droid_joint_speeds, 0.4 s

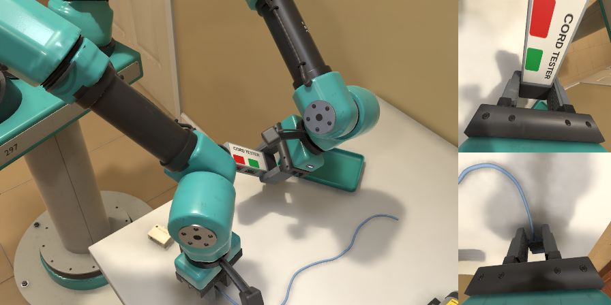R joints -9 54 88 -29 41 -147, 718 -154 29, 5 3 -100, -4 -100 -3, 27. L joints -10 62 65 11 86 68, 661 76 77, -55 -36 -75, -75 62 25, 46. Camera 973 -441 731, -43 55 -72, 78 62 1

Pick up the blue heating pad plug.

[-0.05, -0.26, 0.41, 0.06, -0.75, 0.25, 1.00, 0.07, -0.02, 0.02, 0.15, 0.05, -0.19, 0.62]
